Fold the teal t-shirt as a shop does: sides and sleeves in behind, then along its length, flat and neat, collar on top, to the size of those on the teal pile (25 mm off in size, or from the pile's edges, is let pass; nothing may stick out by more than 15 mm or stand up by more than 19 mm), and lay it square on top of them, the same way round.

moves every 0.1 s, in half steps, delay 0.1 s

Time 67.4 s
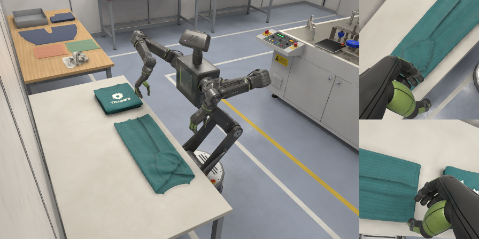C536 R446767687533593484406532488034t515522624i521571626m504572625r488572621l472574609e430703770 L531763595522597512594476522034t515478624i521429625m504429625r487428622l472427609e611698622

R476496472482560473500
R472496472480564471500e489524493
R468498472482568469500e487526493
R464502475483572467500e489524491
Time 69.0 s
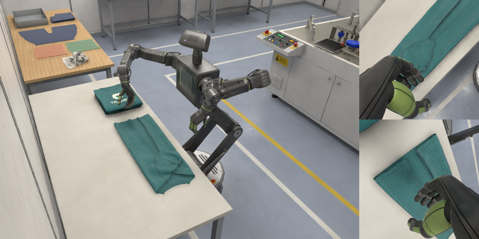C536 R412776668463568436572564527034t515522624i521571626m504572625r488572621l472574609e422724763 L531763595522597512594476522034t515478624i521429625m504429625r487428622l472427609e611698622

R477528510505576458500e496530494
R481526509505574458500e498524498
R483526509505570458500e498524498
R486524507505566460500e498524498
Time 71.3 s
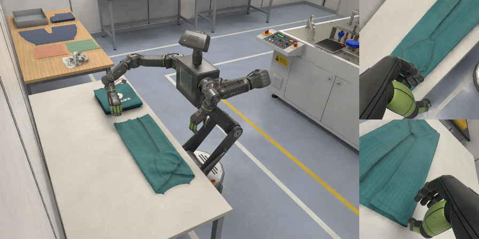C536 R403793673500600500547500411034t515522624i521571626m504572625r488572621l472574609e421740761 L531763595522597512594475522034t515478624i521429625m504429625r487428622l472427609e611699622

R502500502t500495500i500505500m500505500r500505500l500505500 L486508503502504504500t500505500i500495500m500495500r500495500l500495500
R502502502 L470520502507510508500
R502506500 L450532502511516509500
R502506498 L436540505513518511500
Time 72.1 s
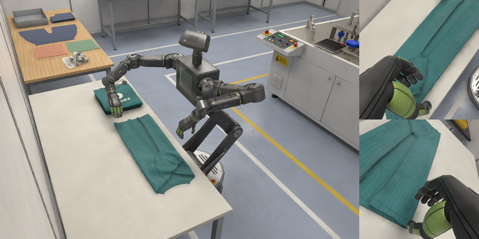C536 R404795672500600500547500411044t515518624i521576626m504577625r488577621l472579609e421741760 L512775597515597521599484501044t515483624i521424625m504424625r487423622l472422609e601711601

R502506502 L430530533507520510500
R502506500 L431528537507520508500
R502504500 L431526541505520508500
R502504500 L433524545505520508500
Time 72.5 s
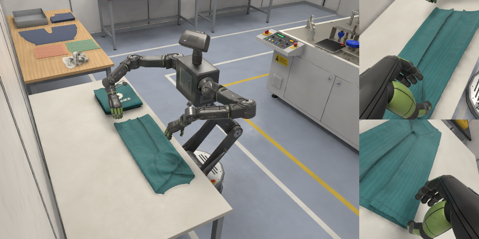C536 R404797672500600500547500411044t515518624i521576626m504577625r488577621l472579609e421742760 L496782604513596525598491485044t515483624i521424625m504424625r487423622l472422609e589728587

R502504500 L436520551502520506500
R502504500 L436518555502520506500
R502504500 L436516557500520506500e413576493
R502504500 L440514561500520506500e414564501
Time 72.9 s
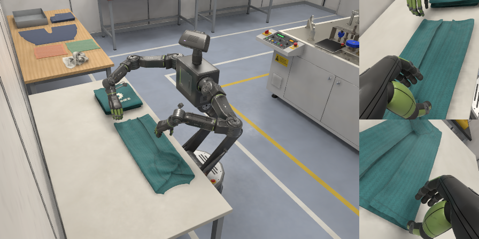C536 R405798671500600500547500411044t515518624i521576626m504577625r488577621l472579609e421742759 L481788614512596526595496469044t515483624i521424625m504424625r487423622l472422609e571752581

R502504500 L443510565500520506500e412558507
R504504502 L447510568498520506500
R504504500 L449508570498522506500
R502504500 L451508572498522506500
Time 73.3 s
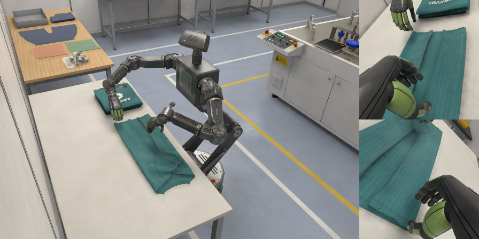C536 R405799671500600500547500411044t515518624i521576626m504577625r488577621l472579609e421743759 L468791627512596524589500455044t515483624i521424625m504424625r487423622l472422609e552764582

R502504500 L455506574496520506500
R502502500 L458504575494520506500
R504502500 L462502579494522506500
R504504500 L466500581494522506500
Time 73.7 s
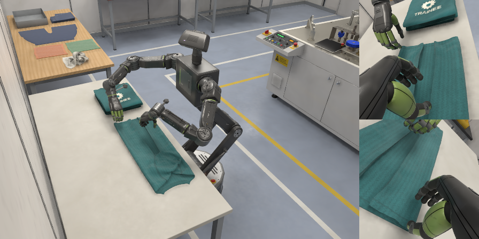C536 R405801670500600500547500411044t515518624i521576626m504577625r488577621l472579609e421743758 L458793643512597519581502441044t515483624i521424625m504424625r487423622l472422609e534771587

R504504500 L470500581494520506500
R504504498 L472500582495522508500
L474498582493522509500
R502502500 L478498584493520509500
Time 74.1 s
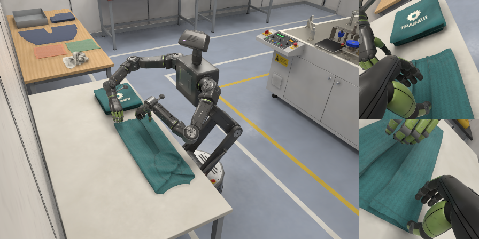C536 R406802670500600500547500411044t515518624i521576626m504577625r488577621l472579609e421744758 L450793661510599513569503428044t515483624i521424625m504424625r487423622l472422609e517774595

R502504500500502502500 L484502585493520509500
R504504498 L490508583491522509500
R504502498500500500500 L496526577491520511500
R504502498 L501542566493518509500
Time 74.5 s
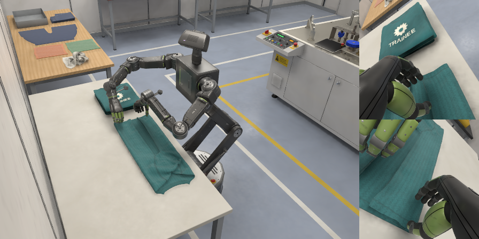C536 R406803669500600500546500411044t515518624i521576626m504577625r488577621l472579609e421744758 L445795679505600505556501417044t515483624i521424625m504424625r487423622l472422609e503774605

R504502498 L504544548494514506500
L506534532496510506500
L505518514
hold
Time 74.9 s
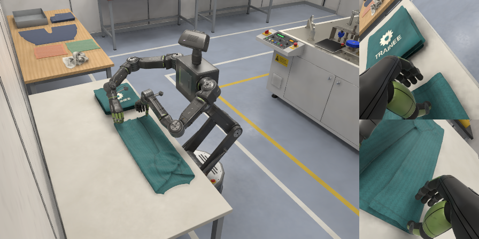C536 R406804669500600500546500411044t515518624i521576626m504577625r488577621l472579609e421745757 L445803690500600500547500412044t515483624i521424625m504424625r487423622l472422609e499778612

hold
hold
hold
L504498500
R504498498 L506498500
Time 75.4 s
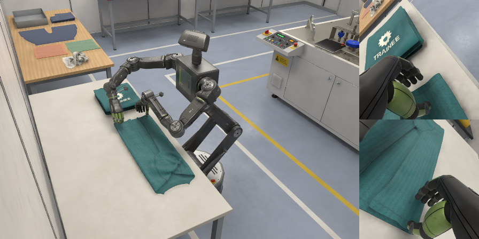C536 R406804669500600500546500411044t515518624i521576626m504577625r488577621l472579609e421745757 L445804690500600500546500411044t515483624i521424625m504424625r487423622l472422609e499778613

hold
hold
hold
R504514498 L504516498
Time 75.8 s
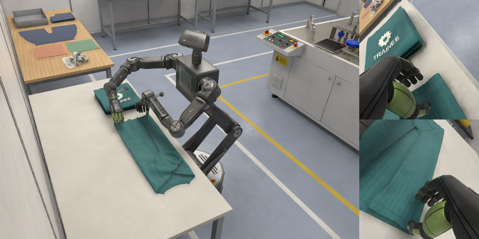C536 R406804669500600500546500411044t515518624i521576626m504577625r488577621l472579609e421745757 L446804690500600500546500411044t515483624i521424625m504424625r487423622l472422609e500778612

R504532496 L506534496498500498500
R504542496 L506540494
R504538496498500500500 L504536496
R504522498 L504522498
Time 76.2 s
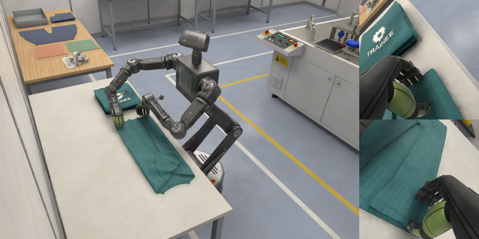C536 R406811668500600500546500411044t515518624i521576626m504577625r488577621l472579609e422748756 L446811690501600499546499411044t515483624i521424625m504424625r487423622l472422609e502781612

hold
L502498500
R502498500
hold
R502500500 L502500500
R502504500 L502504500
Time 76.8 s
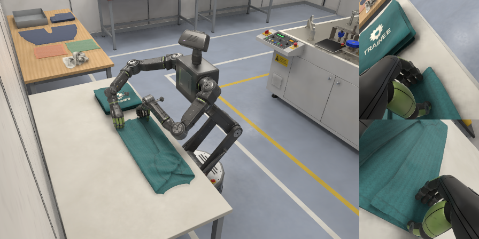C536 R406813668500600499546499411044t515517624i521576626m504577625r488577621l472579609e422750756 L447813689501600499546499411044t515483624i521424625m504424625r487423622l472422609e503782612

R502506500 L502506500
R502506500 L502506500
R502504500 L502506500
R502504500 L502506498
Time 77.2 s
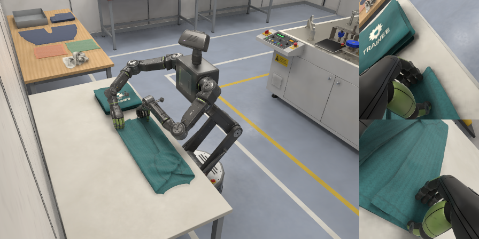C536 R406814668500600499546499411044t515517624i521576626m504577625r488577621l472579609e422751755 L447815690501600499546499411044t515483624i521424625m504424625r487423622l472422609e503783613

R502506500 L502506498m500500501
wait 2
L502506498
Rt500501501m500500501 Li499499501
hold
Lm501499501
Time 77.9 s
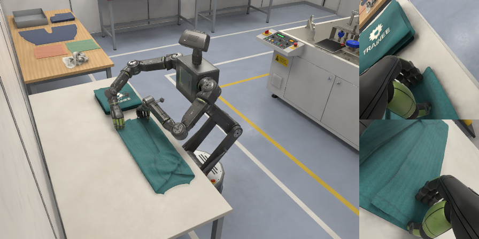C536 R407815668500600499546499411044t515517625i521576626m504576625r488577621l472579609e422751755 L447815690500600500546500411044t515483624i521424625m504424625r487423622l472422609e503783613

Lt500499501
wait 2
Rm500501500
Rt500507500i500495500m500494500r500495500l500493500 Lt500493499i500506499m500505500r500506499l501506500
hold
Ri500495500m500494500r500495500l500494500 Li500506500m500505500r500506500l500505500
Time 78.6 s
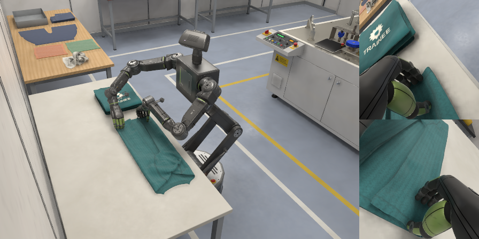C536 R406814668500600499546499411040t515519625i521574626m504573626r488574621l472575609e422751755 L446815690500600500546500411039t515480625i521427625m504426625r487426622l473425609e504783612

Rt500507500i500494500m500494500r500495500l500494500 Lt500496500i500504500m500505500r500505500l500505500
Ri500494500m500494500r500495500l500495500 Lt500496500i500504500m500505500r500505500l500505500
Rt500507499i500494499m500494499r500495500l500495500 Lt500496500i500505500m500505500r500505500l500505500
Rt500508499i500494499m500494499r500496500l501495500 Lt500495500m500505500r500505500l500505500
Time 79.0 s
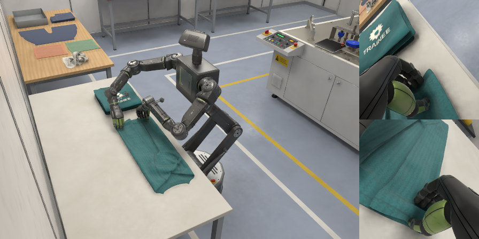C536 R406814668500600499546499411028t515524625i521567626m504567626r488568621l472568609e422751755 L446815690500600500546500411029t515476625i521432625m504432625r487433621l473431609e503783613

R502504502i500495500m500494499r500496500l501495500 Lt500495500i500505500m500505500r500505500l500505500
R502504502t501506500m500495500r500496500l500495500 Lt500495500i500505500m500505500r500505500l500505500
Rt501505500i500496500m500495500r500496500l500496500 L504506498t500494500i500506500m500505500r500505500l500505500
Rt501506500i500494500m500495500r500495500l500496500 Lt500494500i500506500m500505500r500505500l500505500
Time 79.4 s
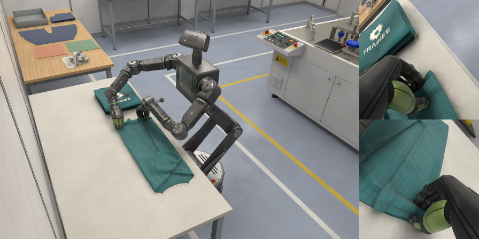C536 R406814668500600499546499411016t515530625i521562626m504560625r488563621l472562609e422751755 L446815690500600500546500411020t515472625i521435626m504438625r487439622l472438609e503783613

R502506502t500507500m500495500r500495500l500496500 Lt500493500i500507500m500505500r500505500l500505500
Rt500507500i500494500m500495500r500495500l500496500 Lt500493500i500507500m500505500r500505500l500505500
Rt500503499i500493500m500494500r500495500l500496500 Lt500492499i500508499m500505500r500505500l500505500
Ri500493499m500493499r500495500l500496500 Lt500491499i500509499m500506500r500505500l500505500
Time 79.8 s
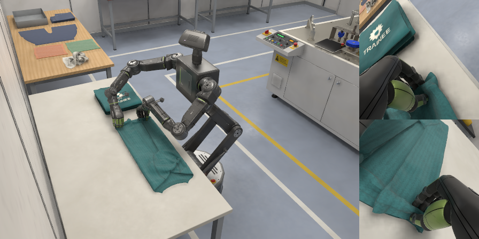C536 R407814668500600499546499411010t514532626i521557626m504556626r488558622l472557609e422751755 L446815690500600500546500411010t515467626i521441627m504443626r487445622l472444609e503783613

Ri500491498m500492499r500495500l500495500 L502506498t501497499i500509499m500506500r500506500l500505500
R500506502i500492498m500492499r500495500l500495500 Li500503499m500507499r500506500l501505500
Rt501516496i499492497m501496497r500493500l500496500 Lm500508499
Rt503532488i498485493m501492495 Lt501483495i499509497m500504497
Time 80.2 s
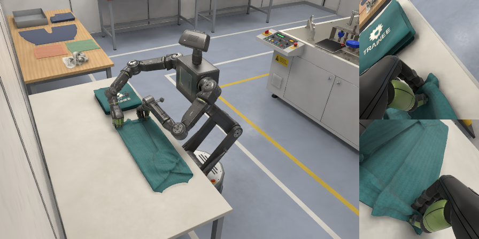C536 R407814667500600499546499411007t515530625i522551626m503551627r488552622l472551609e422751755 L446814690500600500546500411006t515468626i521446626m504448627r487452622l472450609e503783613

Rt506545478i497478489m501488493 L504506498t503467487i499518493m500507495
Rt506543477i498476488m501488493 Lt506455477i498525489m501511493
Lt506455475i495523488m501512493
R500506502t506543477i497475488m504488494 Li493520489
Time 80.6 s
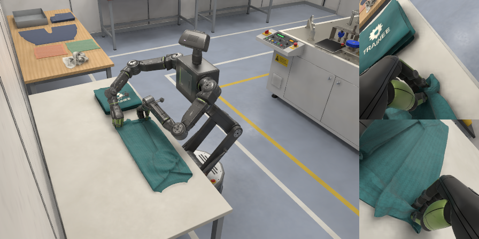C536 R407814667500600499546499411000t515536625i521551626m501551625r487548622l472549609e422751755 L446815689500600499546499411000t514464625i524450625m505448626r487453622l473451609e503783613

Ri497475487 L504506500t507457476i496522488
Rt506543476i497474487m504487493
hold
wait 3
R502494502 L502494498
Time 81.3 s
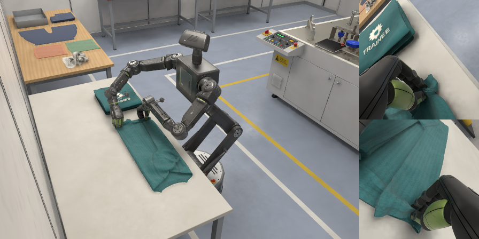C536 R407814667500600499546499411000t515536625i521551626m501550626r487548622l472549609e422751755 L447815689500600499546499411000t513463624i522449626m503448626r487453622l473451609e503783613

R502480502502500500500 L502480498
R502460500 L504460496i497524488
R504442496502500500500 L507442491
R508436493 L511438487502500502500
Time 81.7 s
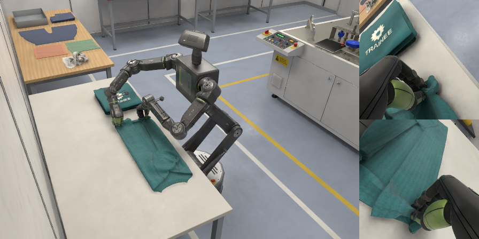C536 R406811667500600500546500411000t515536625i521551626m501551626r487548622l472549609e422748755 L447811689501600499546499411000t513462624i522448626m503448626r487453622l473451609e502781612

R509438489504498502500 L511438487504500502500
R511442483 L511440483504500502500
R512442477504500502500 L512444479504500502500
R514444475504500502500 L514446475504500502500
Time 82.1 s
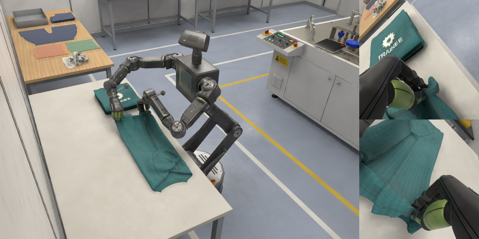C536 R408797665499600502547502412000t515536625i521551626m501550626r488547622l472549609e421741754 L448797686499600501546501411000t513462624i522448626m503448626r487453622l473451609e501776608

R516446473504500502500 L516446473504500504500
R518448471506500504500 L518448471506500504500
R520448468506500504500 L520450470506502502500
R520450466506500504500 L520452468506502502500
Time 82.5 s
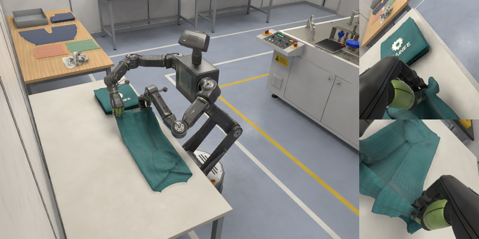C536 R411786659498600506547506412000t515536625i521551626m501550626r488547622l472549609e421734748 L451786680497600505547506412000t513462624i522448626m503448626r487453622l473451609e504772603

R520454466506500504500 L520454466506500504500
R518464471504500504500 L518464471
R512474479502500502500 L512474479502500502500
R507486489 L505486492
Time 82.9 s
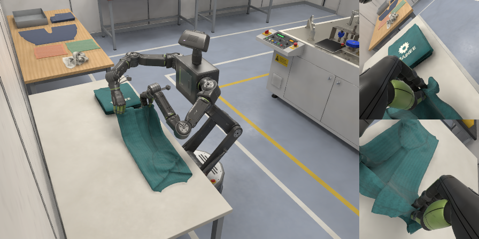C536 R414777652495599510546511412000t515536625i521551626m501550626r488547622l472549609e423728740 L455777673495599510546511412000t513462624i522448626m503448626r487453622l473451609e508768598

hold
hold
L502498502
hold
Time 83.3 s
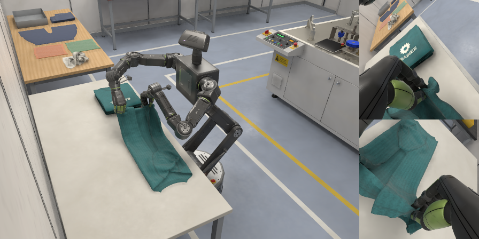C536 R415775651495599511547512412000t515536625i521551626m501550626r488547622l472549609e423727738 L455775672495599510546511412000t513462624i522448626m503448626r487453622l473451609e509768597

hold
hold
R500498504
hold
hold
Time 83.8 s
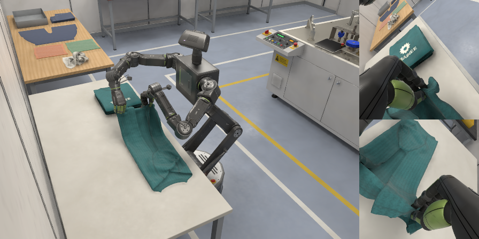C536 R415775651495599511547512412000t515536625i521551626m501550626r488547622l472549609e423727738 L456775672495599510546511412000t513462624i522448626m503448626r487453622l473451609e509768597

hold
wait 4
B500505500
B500513500
B500522500
